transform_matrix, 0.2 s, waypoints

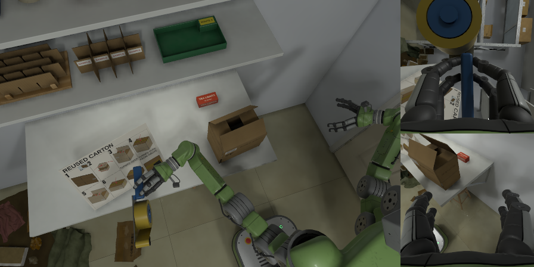R 512 -319 300, 61 55 -57, 67 -74 0, 126, tips 18 -74 146, 18 74 147, -18 74 147, -18 -74 146. L 493 610 302, -34 94 -3, -2 3 100, 15, tips 19 14 146, 18 -17 146, -18 -16 146, -18 15 146. Base. Camera 202 478 1335, 39 -16 -91, -36 -93 1
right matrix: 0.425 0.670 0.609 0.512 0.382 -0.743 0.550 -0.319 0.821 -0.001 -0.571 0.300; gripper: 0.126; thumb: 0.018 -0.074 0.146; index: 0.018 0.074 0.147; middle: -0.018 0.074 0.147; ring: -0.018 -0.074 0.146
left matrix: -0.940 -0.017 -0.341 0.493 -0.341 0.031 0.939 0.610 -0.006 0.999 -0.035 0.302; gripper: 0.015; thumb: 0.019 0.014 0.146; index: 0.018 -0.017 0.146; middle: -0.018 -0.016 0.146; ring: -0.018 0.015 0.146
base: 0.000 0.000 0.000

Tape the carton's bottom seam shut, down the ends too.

right matrix: 0.425 0.670 0.609 0.512 0.381 -0.743 0.551 -0.320 0.821 -0.001 -0.571 0.277; thumb: 0.018 -0.074 0.147
left matrix: -0.940 -0.008 -0.341 0.494 -0.341 0.028 0.940 0.609 0.003 1.000 -0.029 0.280; gripper: 0.000; thumb: 0.018 -0.010 0.133; index: 0.019 0.020 0.123; middle: -0.018 0.019 0.127; ring: -0.018 -0.018 0.128
